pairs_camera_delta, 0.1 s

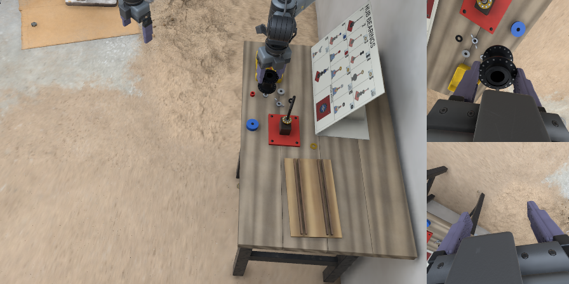R -245 -362 1472, -5 54 84, -72 -61 35, 94. L 183 -216 1489, -5 54 84, -95 24 -21, 57. Base. Camera 2153, 5 -54 -84

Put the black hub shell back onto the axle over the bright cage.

R: position x=+0 y=+0 z=+0 | L: position x=+21 y=-5 z=-45 rotation rx=+0.1 ry=+0.0 rz=-0.1 grip=-10 | base forward=+0 left=+0 turn_left=+0.0
